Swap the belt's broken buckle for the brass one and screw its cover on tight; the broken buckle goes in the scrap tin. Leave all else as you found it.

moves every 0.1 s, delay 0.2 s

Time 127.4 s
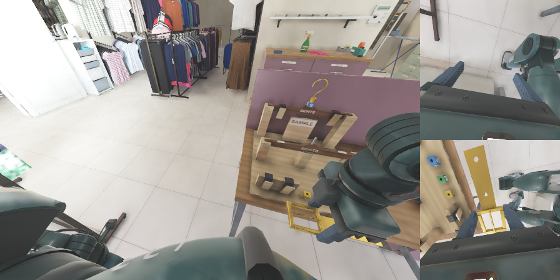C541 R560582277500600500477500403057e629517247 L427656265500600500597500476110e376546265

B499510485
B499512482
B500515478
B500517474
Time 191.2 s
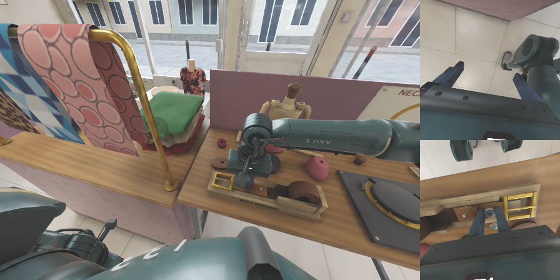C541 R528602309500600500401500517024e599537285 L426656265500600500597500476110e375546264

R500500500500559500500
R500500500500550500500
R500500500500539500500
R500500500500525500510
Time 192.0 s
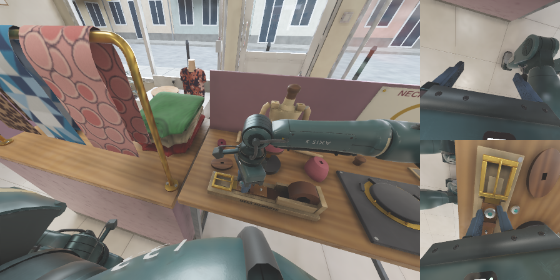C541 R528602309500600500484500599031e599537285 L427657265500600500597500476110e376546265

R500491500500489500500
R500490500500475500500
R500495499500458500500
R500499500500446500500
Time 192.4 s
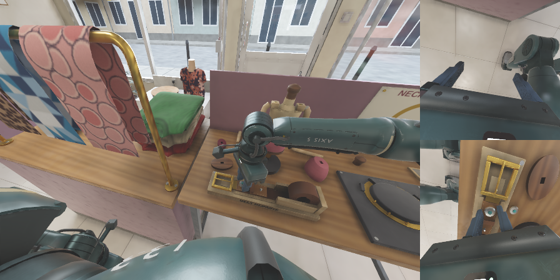C541 R528600310500600500473500596031e599536285 L427657265500600500597500476110e376546265

R500500500500442500500
R500500500500441500500
R500500500500441500500e500499500
R500500500500441500500
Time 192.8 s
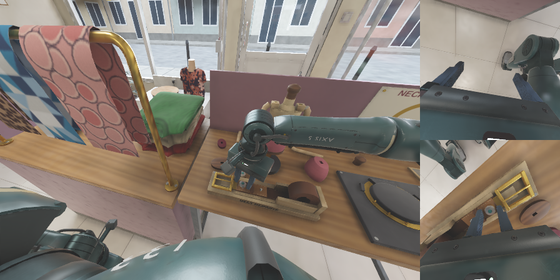C541 R528599309500600500413500550031e599536285 L427657265500600500597500476110e376546265

R500500500500440500500
R500500500500441500500
R500500500500441500500
R500500500500441500500
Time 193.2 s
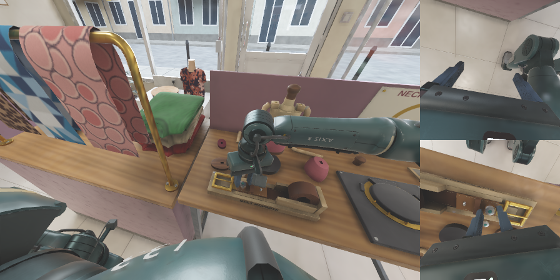C541 R528599309500600500406500466031e599537285 L427657265500600500597500476110e376546266

R500500500500441500500
R500500500500441500500
R500500500500441500500e499497500
R500500500500441500500
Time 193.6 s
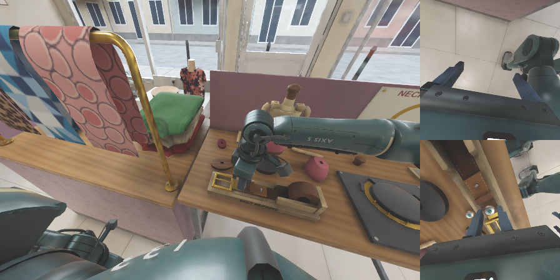C541 R528599309500600500464500407031e599538285 L427657265500600500597500476110e376546266

R500500500500441500500
R500500500500441500500
R500500500500440500500
R500500500500441500500
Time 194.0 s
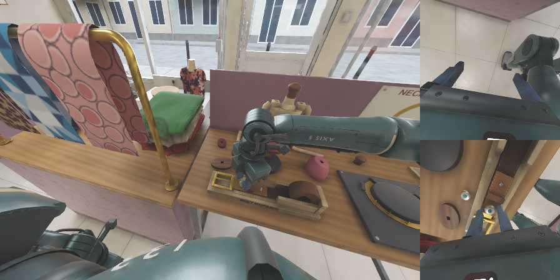C541 R528598309500600500537500407031e599536285 L427656265500600500597500476110e375546264

R500500500500441499500
R500500500500441499500
R500500500499440500500
R500500500499440500500e500498500
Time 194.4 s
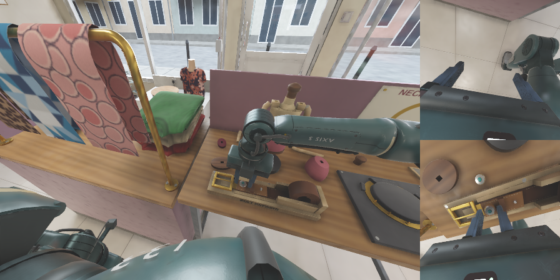C541 R528599309500600501595500468031e599537285 L427656265500600500597500476110e375546264

R500500500500441500500
R500503500500446500500
R500509500500456500500
R500510500500471500500
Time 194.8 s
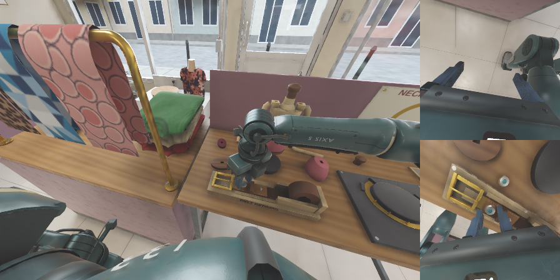C541 R528599309500600500586500551031e599537285 L427656265500600500597500476110e375546265

R500505500500487500500
R500501500
R500500500500500500500
hold
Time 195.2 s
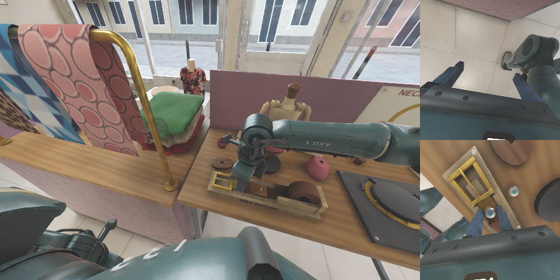C541 R528602309500600500555500584031e599539285 L427656265500600500597500476110e375546265

R500500500500500500469
hold
hold
hold
R500500500500508500500
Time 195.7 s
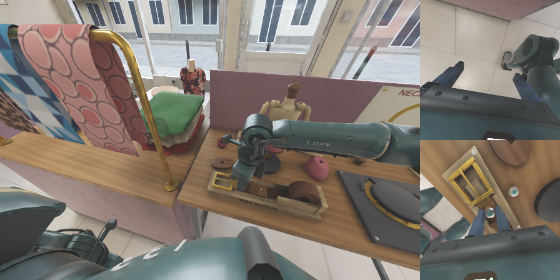C541 R528602309500600500555500583024e599539285 L427656265500600500597500476110e375546265

R500500500500522500500
R500500500500536500500
R500500500500546500500
R500500500500552500500
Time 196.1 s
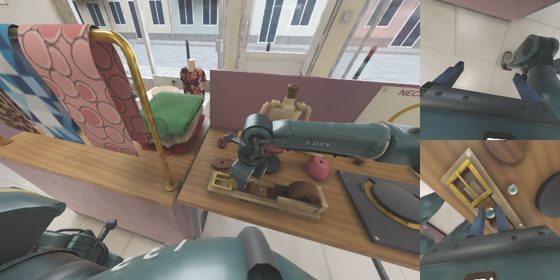C541 R528602309500600500566500575024e599539285 L427656265500600500597500476110e375546265

R500500500500554500500e500497500
R500500500500555500500
R500500500500555500500
R500500500500555500500
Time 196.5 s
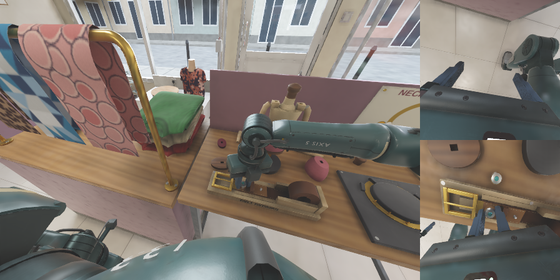C541 R528602309500600500599500512024e599539285 L427656265500600500597500476110e375546265

R500500500500555500500
R500500500500548500500
R500500500500537500500
R500500500500526500500
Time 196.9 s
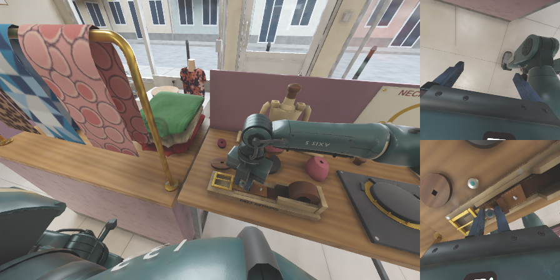C541 R528602309500600500584500446024e599540285 L426656265500600500597500476110e375546265

R500500500500521499500
R500500500500520499500
R500500500500519500500
R500500500500519500500
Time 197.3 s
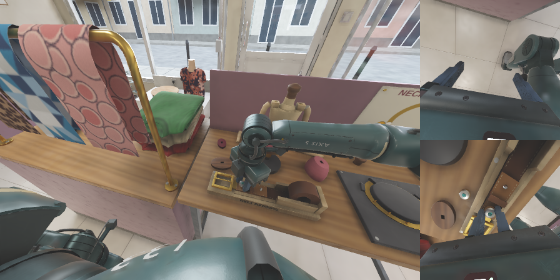C541 R528602310500600500544500410024e599540285 L427656265500600500597500476110e375546265

R500500500500519500500
R500500500500519500500
R500500500500519500500
R500500500500517500500e500496500
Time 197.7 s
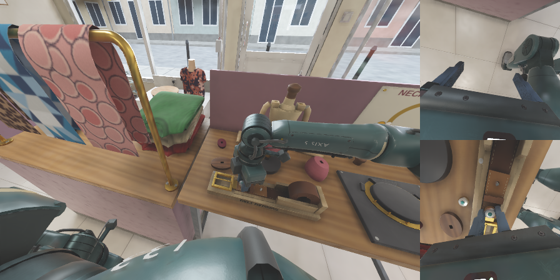C541 R528602310500600500521500402024e599540285 L427656265500600500597500476110e375546265

R500500500500512500500
R500500500500499500500
hold
hold
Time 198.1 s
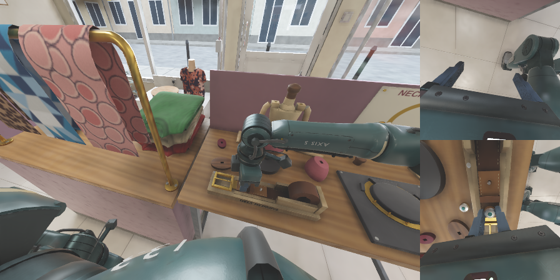C541 R528602310500600500495500400024e599540285 L427656265500600500597500476110e376546265

hold
hold
R500500500500507500500
R500500500500514500500
R500500500500512500500
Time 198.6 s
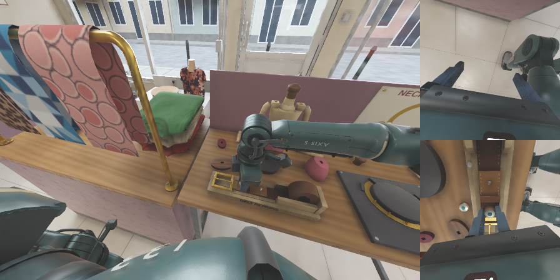C541 R528602310500600500499500400024e599540285 L427656265500600500597500476110e376546265

hold
hold
R500500500500508500500
R500500500500514500500
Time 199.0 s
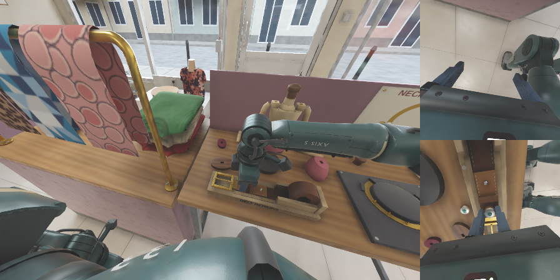C541 R528602310500600500486500401024e599540285 L427656265500600500597500476110e376546265

R500500500500511500500
hold
hold
R500500500500507500500
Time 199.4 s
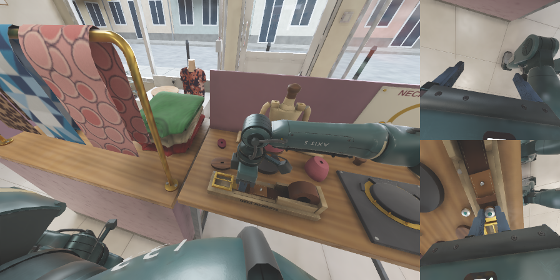C541 R528602310500600500475500403024e599540285 L427656265500600500597500476110e376546265

R500500500500513500500
R500500500500511500500
hold
hold
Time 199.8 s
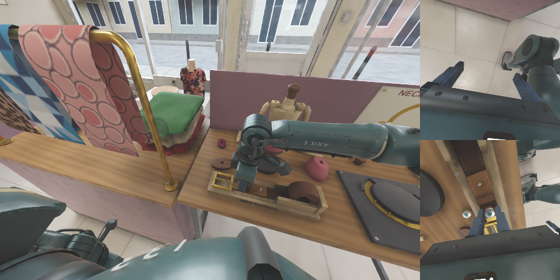C541 R528602310500600500468500405024e599540285 L427656265500600500597500476110e376546265

R500500500500507500500
R500500500500512500500
R500500499500510500500
hold
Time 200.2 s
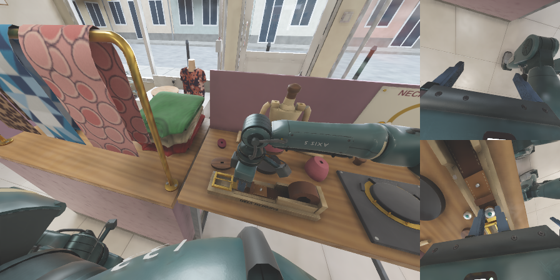C541 R528602310500600500461500408023e599540285 L427656265500600500597500476110e376546265

hold
R500500500
R500500500500501500500
R500500500500507500500
R500500500500512500500
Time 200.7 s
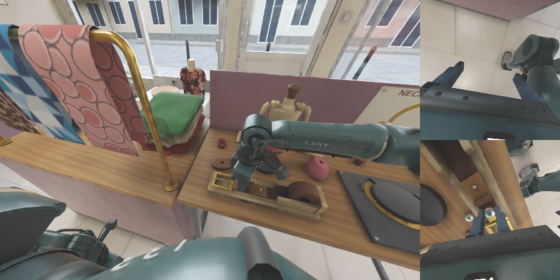C541 R528602310500600500451500413023e599540285 L427656265500600500597500476110e376546265

R500500500500510500500
hold
hold
R500500500500502500510
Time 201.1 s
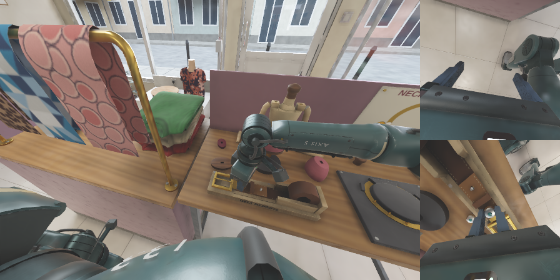C541 R528602310500600500442500419023e599540285 L427656265500600500597500476110e376546265

R500500500500502500508
R500500500500501500500
hold
hold
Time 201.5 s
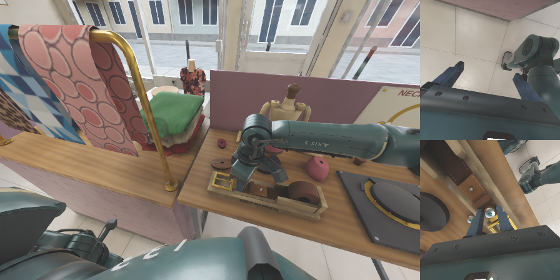C541 R528602310500600500440500420031e599540285 L427656265500600500597500476110e376546265

hold
R500488500
R500478501500496500500
R501480506500479500500
R503489511500461500503
R504495514499451500500
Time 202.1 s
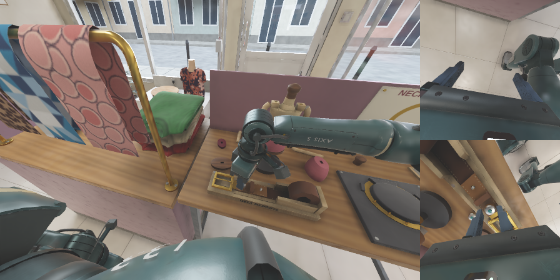C541 R528599310500600500441500420031e599538285 L427656265500600500597500476110e376546265

R504498515500447500500
R503500516500446500500
R504501516500446500500
R504500515499446500500
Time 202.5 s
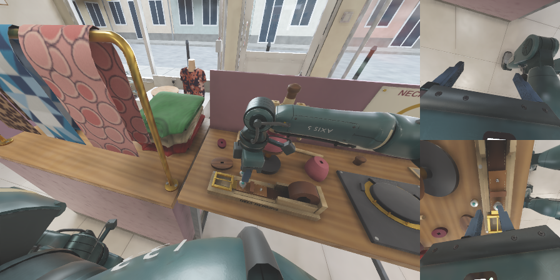C541 R529594315500600500503500400034e599537286 L427656265500600500597500476110e376546265

R504501515500446500500
R503502514500450500500
R503505512500457500500
R502510508500472500500
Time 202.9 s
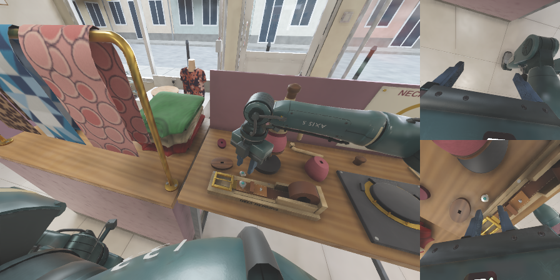C541 R531594321500600499566499425034e597538286 L427656265500600500597500476110e376546265

R501514503500488500500
R500511500
hold
hold
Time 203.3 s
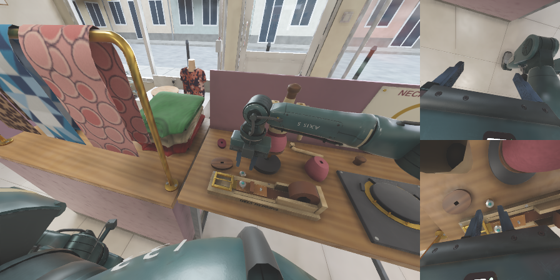C541 R531597325500600500595500468034e596541287 L427656265500600500597500476110e376546265

hold
R501507501
R500514501
R500519501
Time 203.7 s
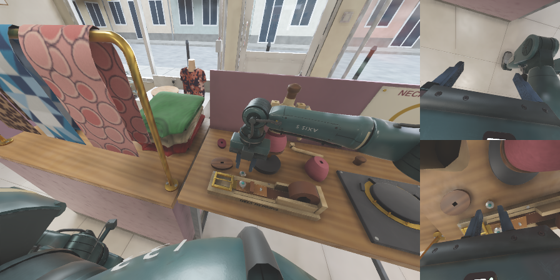C541 R531600325500600500595500468034e596541287 L427656265500600500597500476110e376546265

R500519500
R500517500
R500513500
hold
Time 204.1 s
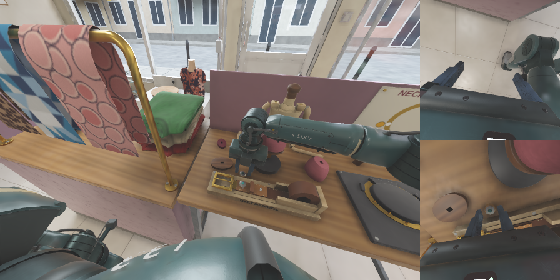C541 R532607325500600500595500468034e596545287 L427656265500600500597500476110e376546265

R500502500
hold
R500500500500500500466
hold
hold
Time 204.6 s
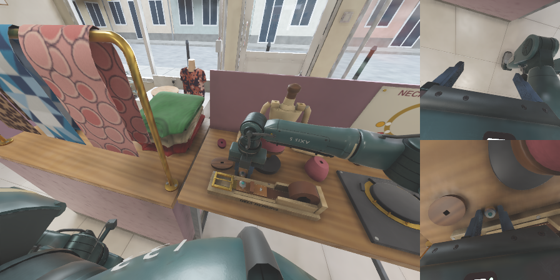C541 R531610326500600500595500468034e596546287 L427656265500600500597500476110e376546265

hold
hold
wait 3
R500487500
R501474499500499500500
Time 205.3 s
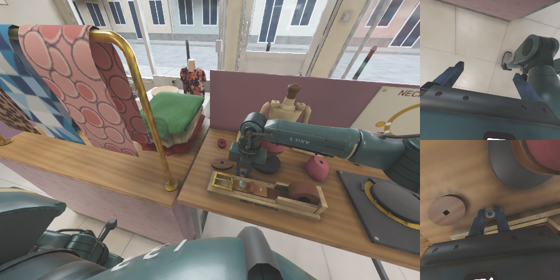C541 R531610326500600500595500468023e596546287 L427656265500600500597500476110e376546265

R504465493500495500500
R510466484500490500500
R517479473500484500500
R522495466499479500500
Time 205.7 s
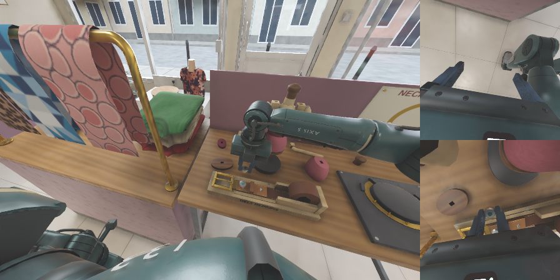C541 R533599323500600500596500473023e597542286 L427656265500600500597500476110e376546265

R519502470499482500500
R513502479499487500500
R506502490500493500500
R502501497
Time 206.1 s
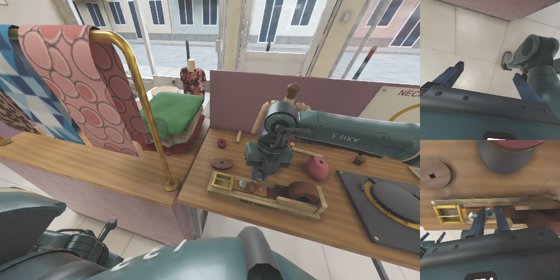C541 R540596313500600500600500496023e608540279 L426656265500600500597500476110e375546265

hold
hold
R500500499499490500500
R500501497499478500500e501497499
R500502495500467500500
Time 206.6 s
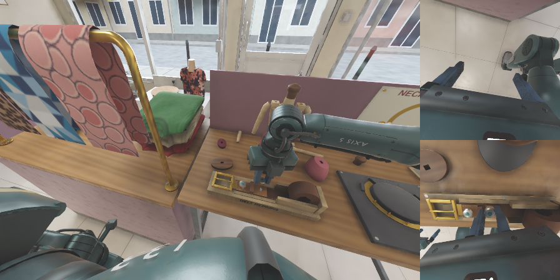C541 R542596310500600500600500502023e610540278 L427656265500600500597500476110e376546265

R500501494500461500500
R500501493500460500500
R500502494500463500500
R500505496500474500500
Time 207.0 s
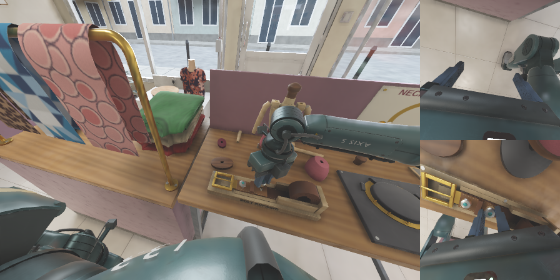C541 R542596308500600500593500537023e611539277 L427656265500600500597500476110e375546264

R500506498500484500500
R500505499500493500500
hold
hold
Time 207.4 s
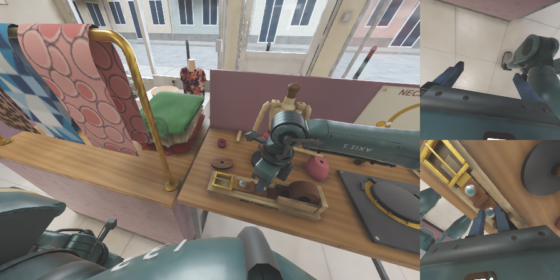C541 R542598306500600500565500576023e611540277 L427656265500600500597500476110e375546264

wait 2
R500502500
R500504500
R500504500
R500504500
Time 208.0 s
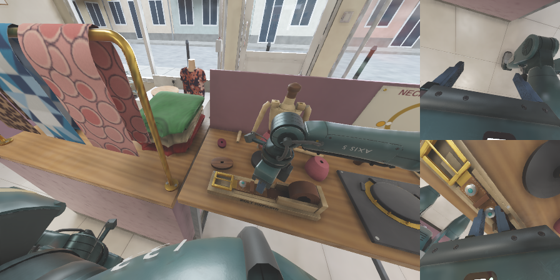C541 R542599306500600500564500577023e612541277 L427656265500600500597500476110e375546264

R499504500
R500504500
R500504500
R500505500
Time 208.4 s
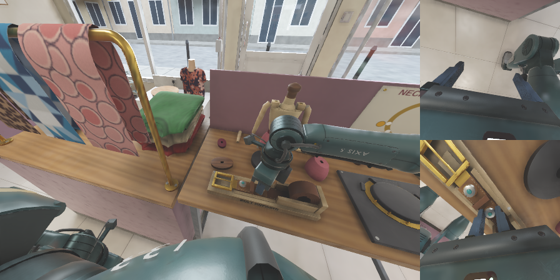C541 R542601306500600500564500577023e611542277 L427656265500600500597500476110e375546264

R500500500
hold
hold
hold
hold
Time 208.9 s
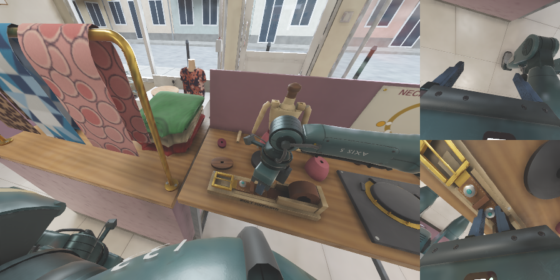C541 R542601306500600500564500577023e611541277 L426656265500600500597500476110e375546264

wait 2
R500500500499502500500
R500500500499515500500
R500500500500530500500
R500500500500544500500
R500500500500552500500
